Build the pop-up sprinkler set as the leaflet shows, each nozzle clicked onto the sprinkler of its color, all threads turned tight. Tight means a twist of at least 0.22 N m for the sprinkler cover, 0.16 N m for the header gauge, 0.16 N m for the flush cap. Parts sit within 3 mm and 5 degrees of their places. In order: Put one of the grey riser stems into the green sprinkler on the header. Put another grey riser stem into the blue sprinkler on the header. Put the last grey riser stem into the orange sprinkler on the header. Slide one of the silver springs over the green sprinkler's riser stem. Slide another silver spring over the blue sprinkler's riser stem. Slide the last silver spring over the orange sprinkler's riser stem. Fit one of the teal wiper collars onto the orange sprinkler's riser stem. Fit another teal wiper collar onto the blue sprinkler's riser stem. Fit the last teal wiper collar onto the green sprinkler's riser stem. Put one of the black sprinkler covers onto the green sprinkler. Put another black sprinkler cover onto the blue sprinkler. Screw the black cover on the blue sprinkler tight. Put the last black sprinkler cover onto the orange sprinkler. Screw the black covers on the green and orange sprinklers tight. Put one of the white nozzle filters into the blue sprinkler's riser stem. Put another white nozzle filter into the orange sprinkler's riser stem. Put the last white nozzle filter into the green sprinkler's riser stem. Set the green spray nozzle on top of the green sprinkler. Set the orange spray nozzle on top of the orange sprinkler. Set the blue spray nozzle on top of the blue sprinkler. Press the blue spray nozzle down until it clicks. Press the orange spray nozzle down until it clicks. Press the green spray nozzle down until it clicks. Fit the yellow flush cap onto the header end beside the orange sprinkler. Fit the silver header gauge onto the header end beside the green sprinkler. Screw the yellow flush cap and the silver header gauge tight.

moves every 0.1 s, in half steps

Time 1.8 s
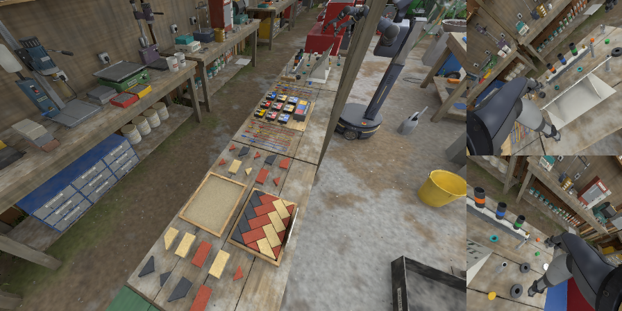C547 R751665858500600500414500551096t515488623i521606624m504606625r487607622l472604602e838634892 L743648760500600500586500449096t515512623i521394624m504394625r487393622l472396602e796623677

hold
R503500512
R508500532
R514500552500502500500
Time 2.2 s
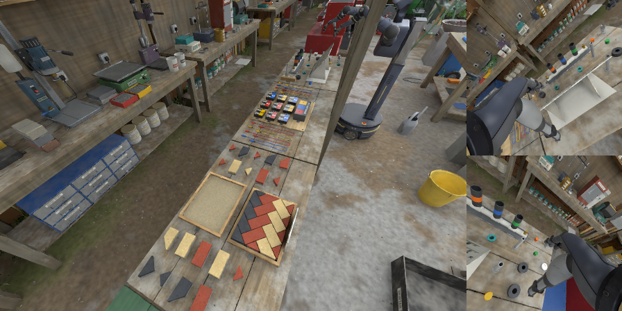C547 R752665863500600500414500551096t515488623i521606624m504606625r487607622l472604602e839634893 L743648760500600500586500449096t515512623i521394624m504394625r487393622l472396602e796623677

R519500570
R526500584500502500500
R532500594500502500500
R540498597500502500500
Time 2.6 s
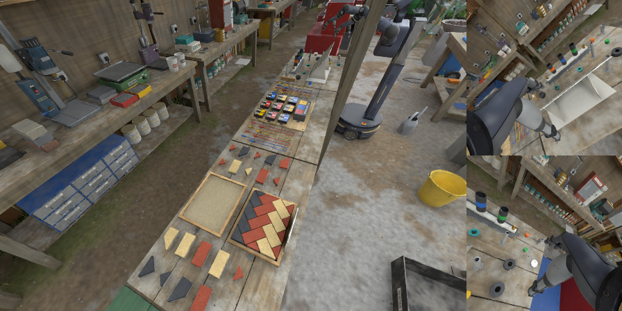C547 R758665882500600500415500553096t515488623i521606624m504606625r487607622l472604602e849636902 L743648760500600500586500449096t515512623i521394624m504394625r487393622l472396602e796623677

R544498597500504500500
R548500594
R551500591500502500500
R555500586500502500500
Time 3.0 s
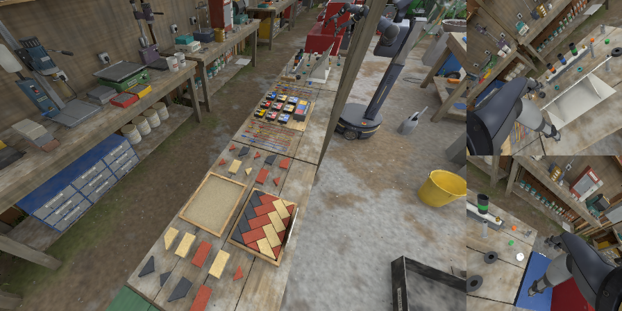C547 R769665903500600500416500554096t515488623i521606624m504606625r487607622l472604602e863639911 L743648760500600500586500449096t515512623i521394624m504394625r487393622l472396602e796623677

R558500585500504500500
R562500585
R567500581500502500500
R573500572500502500500
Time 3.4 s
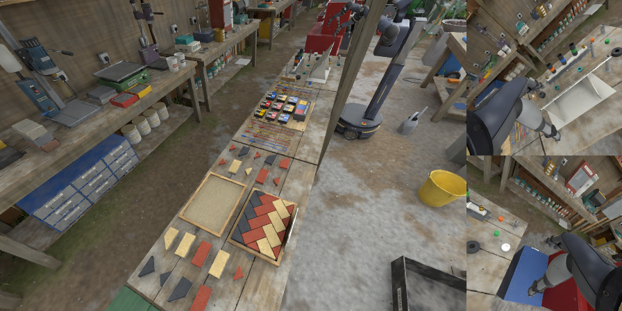C547 R783665921499600500417500556096t515488623i521606624m504606625r487607622l472604602e878642916 L743648760500600500586500449096t515512623i521394624m504394625r487393622l472396602e796623677

R580498565500504500500
R589498551
R595500536501502498500
R600500521501502498500
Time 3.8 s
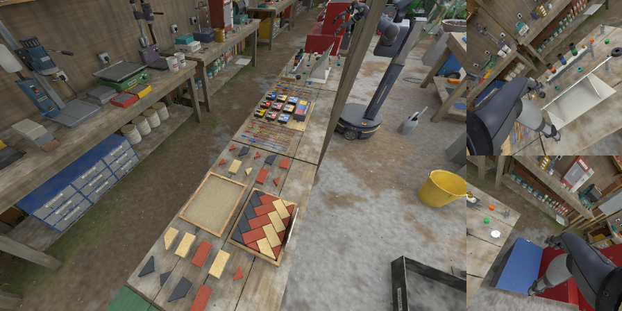C547 R803665931500600500418500558096t515488623i521606624m504606625r487607622l472604602e896645919 L743648760500600500586500449096t515512623i521394624m504394625r487393622l472396602e796623677

R604500507500504500500
R604500494
R603498485498502499500
R601498475499502497500
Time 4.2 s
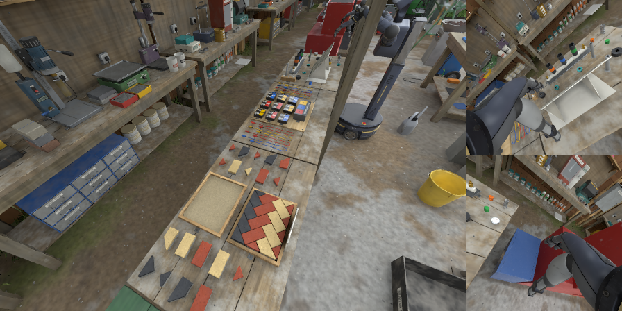C547 R827665930499600500420499560096t515488623i521606624m504606625r487607622l472604602e918649916 L743648760500600500586500449096t515512623i521394624m504394625r487393622l472396602e796623677

R599500470499504497500
R595500464
R593498459498502499500
R584500459500502500500
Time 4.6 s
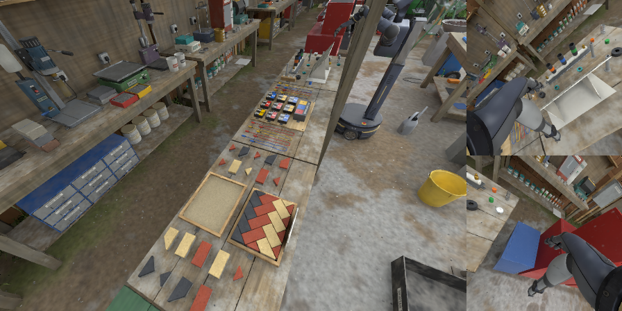C547 R848665921500600500421499561096t515488623i521606624m504606625r487607622l472604602e937653908 L743648760500600500586500449096t515512623i521394624m504394625r487393622l472396602e796623677

R574500463500502500500
R559500467498502499500e543522469 Le500500500
R545500472
R527500484
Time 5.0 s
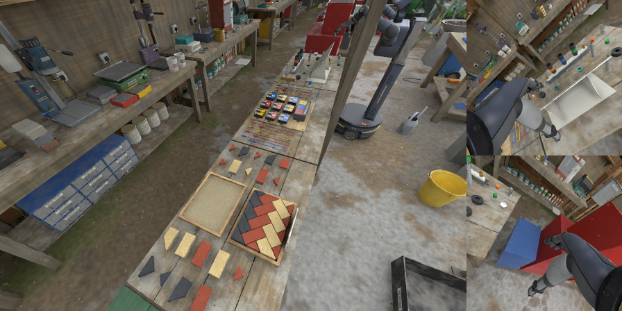C547 R860665915499600500422499562096t515488623i521606624m504606625r487607622l472604602e948658901 L743648760500600500586500449096t515512623i521394624m504394625r487393622l472396602e796623677

R511500494
hold
hold
hold
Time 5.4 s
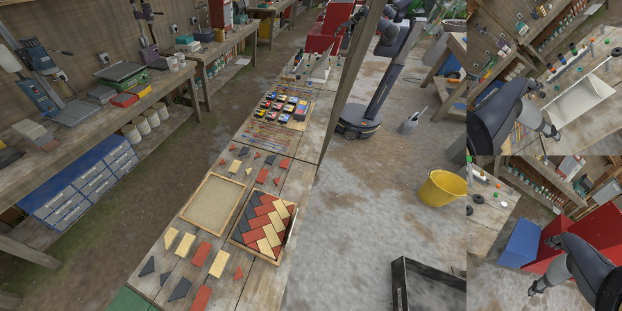C547 R860665914500600500422500562096t515488623i521606624m504606625r487607622l472604602e949658900 L743648760500600500586500449096t515512623i521394624m504394625r487393622l472396602e796623677

B496500502
B484500509
B469500517
B456499524
